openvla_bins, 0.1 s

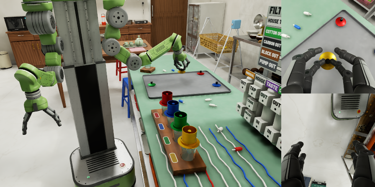R -455 150 950, 4 91 42, 92 -20 34, 126, tips 18 -74 147, 18 74 147, -18 74 147, -18 -74 147. L 309 -195 1511, 35 60 72, 78 24 -58, 30, tips 19 23 147, 18 -23 146, -18 -14 149, -18 12 149. Base. Camera 579, -4 -91 -42

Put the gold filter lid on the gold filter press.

128 128 128 128 128 128 255 128 128 128 128 128 128 128 128 128 128 128 128 130 133 110 128 138 133 62 128 128 128 128 128 128 128 128 128 128 128 128 128 128 128
